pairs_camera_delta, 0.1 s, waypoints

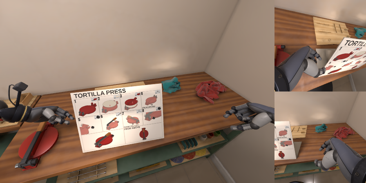R 352 112 385, -58 55 60, 17 -63 75, 22, tips 15 21 124, 15 73 125, 6 43 74, -10 41 66, -21 39 59. L -312 129 468, 82 52 25, 20 16 -97, 17, tips 15 -24 124, 15 -69 125, 6 -43 74, -10 -41 66, -21 -40 59. Base. Head 0 40. Camera 560, 0 -76 -65

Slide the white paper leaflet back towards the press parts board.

R: position x=+0 y=+0 z=+0 rotation rx=+0.4 ry=-0.2 rz=+0.0 grip=+1 thumb thumb_x=+0 thumb_y=-2 thumb_z=+0 index index_x=+0 index_y=+0 index_z=+0 middle middle_x=+0 middle_y=+0 middle_z=-1 ring ring_x=+0 ring_y=+0 ring_z=+0 little little_x=+0 little_y=+0 little_z=+0 | L: position x=-42 y=+1 z=-10 rotation rx=+0.0 ry=+1.8 rz=+1.6 grip=-1 thumb thumb_x=+0 thumb_y=-1 thumb_z=+0 index index_x=+0 index_y=+1 index_z=+0 middle middle_x=+0 middle_y=+0 middle_z=+0 ring ring_x=+0 ring_y=+0 ring_z=+0 little little_x=+0 little_y=+0 little_z=+0 | base forward=+0 left=+0 turn_left=+0.0 | head pan=-0.1 tilt=+0.1
